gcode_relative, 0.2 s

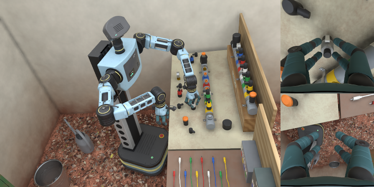R 406 -253 216, 0 0 -100, 12 -99 0, 35, tips 18 -25 131, 19 26 131, -19 25 131, -19 -25 131. L 490 65 51, 0 0 -100, 53 85 0, 24, tips 19 21 131, 19 -20 131, -19 -20 131, -19 20 131. Base. Camera 902 -1130 1380, -42 61 -67, 89 40 -20

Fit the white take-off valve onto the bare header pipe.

T2 G91 G1 X-0.4 Y0.3 Z-3.1 A0.0 B0.0 C0.0 S25.6
